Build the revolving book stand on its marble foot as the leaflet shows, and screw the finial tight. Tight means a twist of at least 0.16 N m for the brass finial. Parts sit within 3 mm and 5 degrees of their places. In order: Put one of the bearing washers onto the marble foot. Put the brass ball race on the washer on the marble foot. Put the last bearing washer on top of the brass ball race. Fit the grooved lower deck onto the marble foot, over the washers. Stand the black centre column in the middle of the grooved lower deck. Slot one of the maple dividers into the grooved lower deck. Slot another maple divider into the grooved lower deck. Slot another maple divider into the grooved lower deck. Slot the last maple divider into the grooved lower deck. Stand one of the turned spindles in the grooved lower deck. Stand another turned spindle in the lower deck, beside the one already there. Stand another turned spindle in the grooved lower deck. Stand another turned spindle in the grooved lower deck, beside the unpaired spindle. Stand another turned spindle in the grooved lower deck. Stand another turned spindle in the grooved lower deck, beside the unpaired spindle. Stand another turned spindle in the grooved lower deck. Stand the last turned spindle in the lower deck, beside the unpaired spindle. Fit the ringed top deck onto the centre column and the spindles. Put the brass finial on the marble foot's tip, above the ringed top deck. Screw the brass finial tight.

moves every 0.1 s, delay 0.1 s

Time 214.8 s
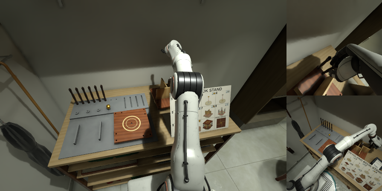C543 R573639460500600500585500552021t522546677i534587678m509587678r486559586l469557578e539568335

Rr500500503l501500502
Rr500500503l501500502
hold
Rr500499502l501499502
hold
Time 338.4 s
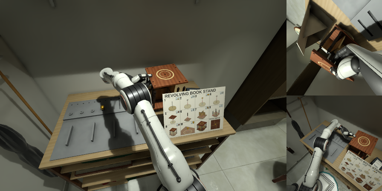C543 R513621430591467524532594507008t523560674i533590677m508589677r486561579l469560572e494580332

R504502498497500502500
R504504498498500501500
R503506499499501500500
R502506499
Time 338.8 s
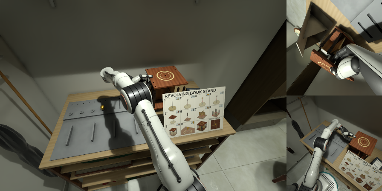C543 R514623429592471525529596504008t523560674i533590677m508589677r486561579l469560572e494579332

R502505499
R502502499
hold
hold
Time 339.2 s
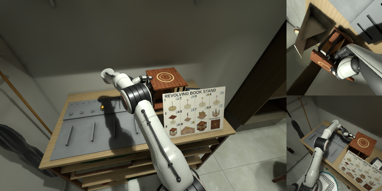C543 R514625429593472525529596503008t523560674i533590677m508589677r486561579l469560572e494581332

hold
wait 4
R501502499500499498500t502535481i498488497m500486495
R501506499
R501507499
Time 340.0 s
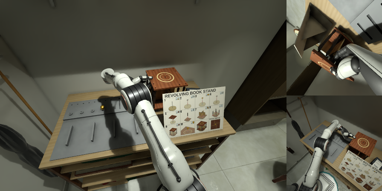C543 R514626429592471525529596503008t523560674i533590677m508589677r486561579l469560572e494581332

R501504499501499499500
R501503499
R501503499
R501504499
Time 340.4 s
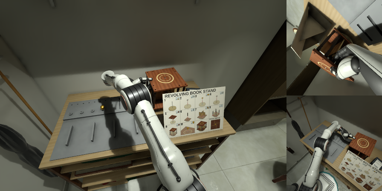C543 R514628429592471526529596504008t523561673i533590677m509589677r486561579l469560572e494581333

R501505499
hold
hold
hold
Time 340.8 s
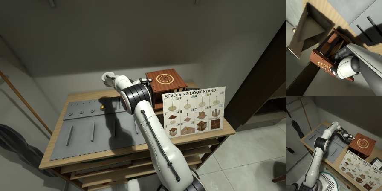C543 R514630429592471526529596504008t523561673i533590677m509589677r486561579l469560572e493582333

hold
hold
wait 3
R501499499500500500500
hold
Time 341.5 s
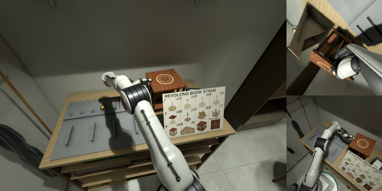C543 R514630429592471526529596503008t523561673i533590677m509589677r486561579l469560572e493582333

R501499499500501501500
hold
hold
hold
